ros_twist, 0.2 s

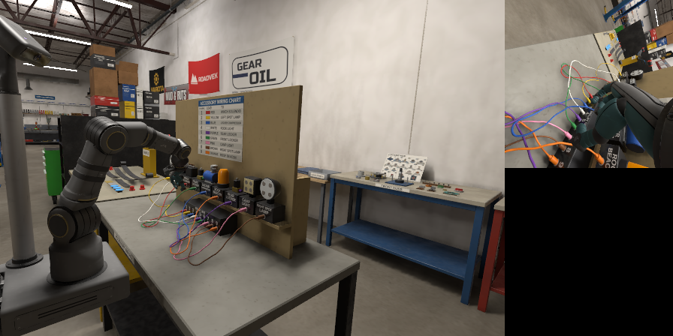R 462 172 1104, 28 -5 -96, 1 100 -5, 29, tips 13 11 91, 13 68 91, 5 37 63. Base. Camera -34 -882 1383, 64 75 -15, 76 -65 4

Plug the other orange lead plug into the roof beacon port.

finished: true
